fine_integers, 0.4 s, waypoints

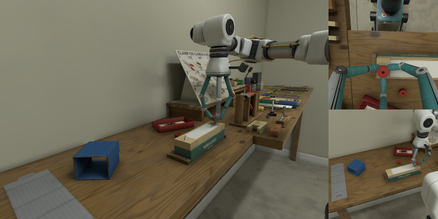R 376 -46 81, 0 0 -100, 46 89 0, 20, tips 0 -15 198, 13 8 199, -16 10 199. Camera 90 526 256, 67 -71 -22, -73 -68 -3
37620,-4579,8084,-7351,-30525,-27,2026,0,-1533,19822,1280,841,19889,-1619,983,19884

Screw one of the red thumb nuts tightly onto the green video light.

37558,-4554,7486,-7880,-30386,-44,547,-100,-28,19324,-1093,-307,18887,991,-440,18785
